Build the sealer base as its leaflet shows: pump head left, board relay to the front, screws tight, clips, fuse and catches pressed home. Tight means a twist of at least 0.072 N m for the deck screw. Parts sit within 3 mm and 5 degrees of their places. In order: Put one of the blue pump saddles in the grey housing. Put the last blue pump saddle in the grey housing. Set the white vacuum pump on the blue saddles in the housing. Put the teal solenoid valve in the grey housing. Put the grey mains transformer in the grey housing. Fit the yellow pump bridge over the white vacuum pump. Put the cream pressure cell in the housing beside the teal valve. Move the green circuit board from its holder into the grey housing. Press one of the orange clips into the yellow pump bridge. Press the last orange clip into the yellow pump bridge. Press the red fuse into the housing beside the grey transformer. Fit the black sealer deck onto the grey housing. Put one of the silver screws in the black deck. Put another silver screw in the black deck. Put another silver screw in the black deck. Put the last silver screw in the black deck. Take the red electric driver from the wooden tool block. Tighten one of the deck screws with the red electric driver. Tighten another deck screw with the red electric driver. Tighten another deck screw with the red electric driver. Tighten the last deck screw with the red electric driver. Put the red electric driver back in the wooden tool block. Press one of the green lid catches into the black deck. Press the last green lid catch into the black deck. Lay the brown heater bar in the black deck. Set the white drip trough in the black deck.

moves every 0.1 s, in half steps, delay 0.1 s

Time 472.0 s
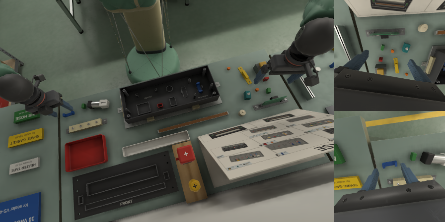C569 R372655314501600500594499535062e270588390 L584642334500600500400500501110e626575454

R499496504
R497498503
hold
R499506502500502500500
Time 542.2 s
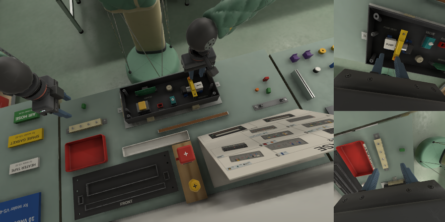C569 R396630309500600500475500597060e287578374 L517645346501600500403501475030e613564421

L630490483e534524572
L632496482500500500500e531530568
L625496484e522526557
L625500484e520524552
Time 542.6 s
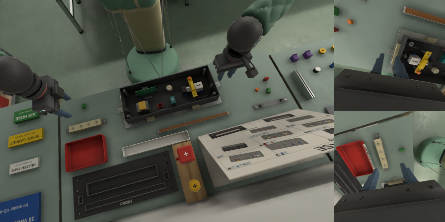C569 R396630309500600500476500597060e287578374 L545644342499600500403500475030e621569439

L629506483e514520543
L622522485e510518531
L614540486498500499500e507522522
L576550491e501512503
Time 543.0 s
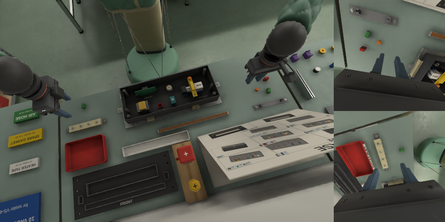C569 R396630309500600500476500597060e287578374 L572648339499600500403500475030e625575451

L539550497
L511528500
hold
L497496501
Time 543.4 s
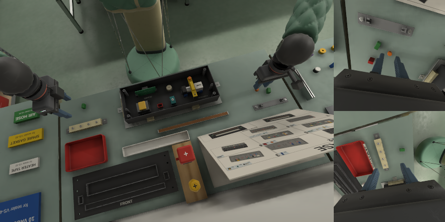C569 R396630309500600500475500597060e287578374 L580657338500600500403500475030e626578454

hold
L499500502
L497512501
L496524501
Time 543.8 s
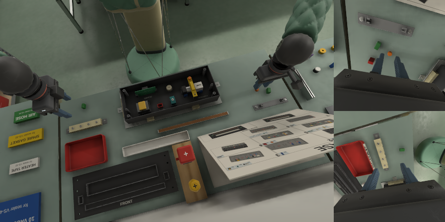C569 R396630309500600500475500597060e287578374 L580657338500600500403500475030e626578454

L497528501501500498500
L497524501
L497514501
hold
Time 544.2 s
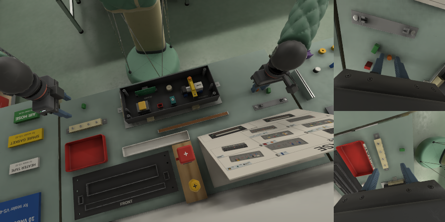C569 R396630309500600500475500597060e287578374 L580663337500600500403500475030e626578452

hold
hold
hold
L499496502500500500470
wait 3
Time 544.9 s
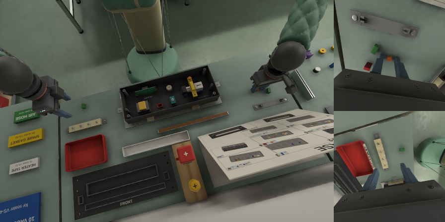C569 R396630309500600500475500597060e287578374 L580664337500600500403500475021e626578452

hold
hold
L497492503
L497474503
L489454500
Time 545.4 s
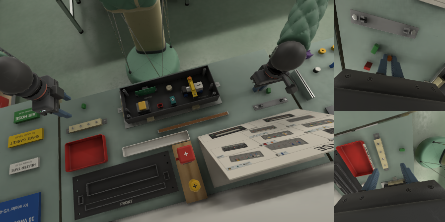C569 R396630309500600500475500597060e287578374 L580663337500600500403500475013e626578452

L459438496
L424432494e487472453
L394440487e480460433
L376456485e474462418
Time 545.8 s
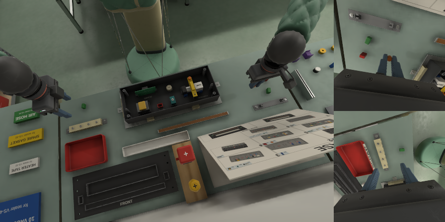C569 R396630309500600500476500597060e287578374 L569651336501600500403500475013e625576450

L371472485e466466407
L369478487e464464406
L370484489e458468404
L366486488e450468397
